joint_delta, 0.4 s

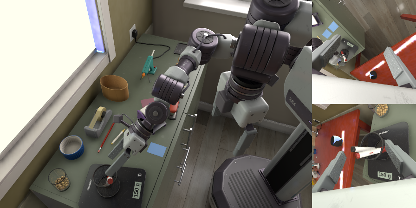R joints 97 13 -102 65 -37 -18 -20, 805 -17 165, 75 27 -60, -12 -84 -53, 92. L joints 149 -5 -146 63 -84 77 129, 515 102 410, 0 0 -100, 0 100 0, 104. Torso joints 641. Camera 764 366 871, -18 -63 -75, -96 26 1

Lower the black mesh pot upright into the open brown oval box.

R535451443484457481418512
